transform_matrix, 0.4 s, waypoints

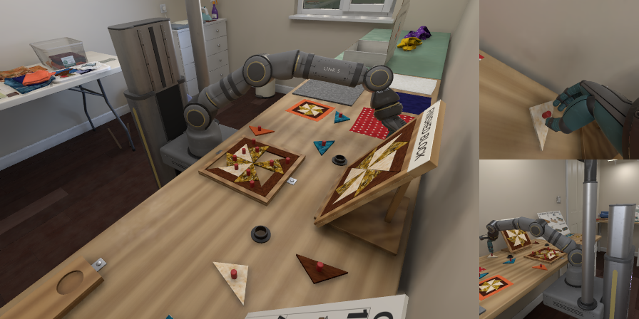R 668 120 41, 0 0 -100, 93 -37 0, 24, tips 13 21 104, 18 57 105, 4 57 105. Base. Camera 643 -561 462, -48 64 -60, 82 57 -5
matrix: 0.366 0.930 0.000 0.668 0.930 -0.366 0.002 0.120 0.002 -0.001 -1.000 0.041; gripper: 0.024; thumb: 0.013 0.021 0.104; index: 0.018 0.057 0.105; middle: 0.004 0.057 0.105
base: 0.000 0.000 0.000

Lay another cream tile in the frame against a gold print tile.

matrix: 0.366 0.930 -0.001 0.668 0.930 -0.366 0.002 0.122 0.002 -0.001 -1.000 0.022; gripper: 0.008; thumb: 0.013 0.028 0.104; index: 0.018 0.047 0.106; middle: 0.004 0.049 0.105
